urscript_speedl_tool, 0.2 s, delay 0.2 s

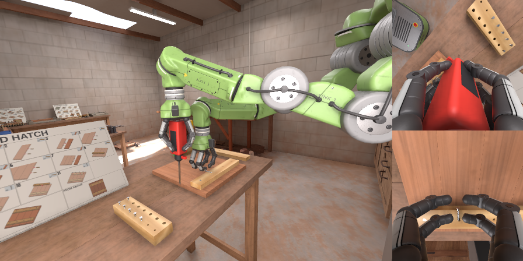R 15 317 698, -1 100 1, 65 0 76, 16, tips 18 -16 130, 18 16 130, -18 16 130, -18 -16 130. L -66 168 549, 0 100 0, -100 0 -7, 18, tips 20 16 144, 18 -18 145, -18 -17 145, -18 18 145. Base. Camera 364, -1 21 98, 100 6 0

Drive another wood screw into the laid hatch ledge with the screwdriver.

speedl(in_tool([-0.001, 0.004, 0.009, -0.02, 0.03, 0.00]), a=5) # right
rq_move(222) # right
set_thumb([0.000, 0.000, 0.000]) # right
set_index([0.000, 0.000, 0.000]) # right
set_middle([0.000, 0.000, 0.000]) # right
set_ring([0.000, 0.000, 0.000]) # right
speedl(in_tool([0.000, 0.000, 0.000, 0.00, 0.00, 0.00]), a=5) # left
rq_move(248) # left
set_thumb([0.000, 0.000, 0.000]) # left
set_index([0.000, 0.000, 0.000]) # left
set_middle([0.000, 0.000, 0.000]) # left
set_ring([0.000, 0.000, 0.000]) # left
set_base([0.000, 0.000, 0.00])
